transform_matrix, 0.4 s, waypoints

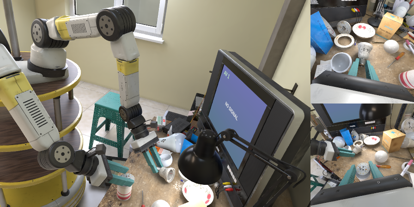R 672 312 763, 5 81 -58, 100 -6 0, 47. L 618 474 692, 65 26 -71, 37 -93 0, 24. Camera 1159 79 1371, -74 46 -49, 45 88 14
right matrix: 0.035 0.998 0.048 0.672 0.577 -0.060 0.815 0.312 0.816 -0.001 -0.578 0.763; gripper: 0.047
left matrix: 0.659 0.374 0.652 0.618 0.265 -0.927 0.264 0.474 0.703 -0.001 -0.711 0.692; gripper: 0.024

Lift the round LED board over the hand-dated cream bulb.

right matrix: 0.031 0.999 0.042 0.655 0.578 -0.052 0.814 0.334 0.815 -0.001 -0.579 0.861; gripper: 0.045
left matrix: 0.354 0.137 0.925 0.618 0.152 -0.985 0.087 0.470 0.923 0.109 -0.369 0.786; gripper: 0.021
